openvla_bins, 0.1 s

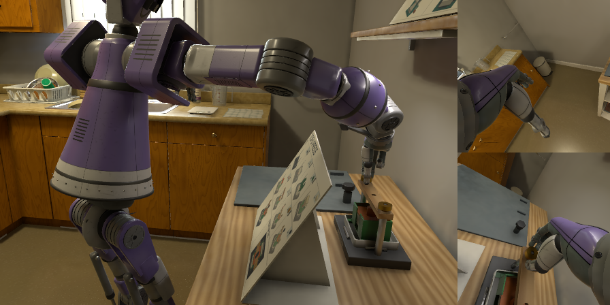R 375 65 982, -2 95 30, 41 -27 87, 30, tips 14 24 124, 24 69 125, 6 69 125, -10 41 66. L -186 -219 1524, -1 96 29, -62 22 -76, 96, tips 15 12 123, 21 -106 124, 4 -106 125, -13 -107 122. Base. Camera 1356, 2 -96 -29

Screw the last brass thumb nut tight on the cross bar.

128 128 128 128 131 129 63 129 131 129 128 124 128 128 125 129 128 128 128 128 128 128 128 128 128 255 128 128 128 128 128 128 128 128 128 128 128 128 128 128 128
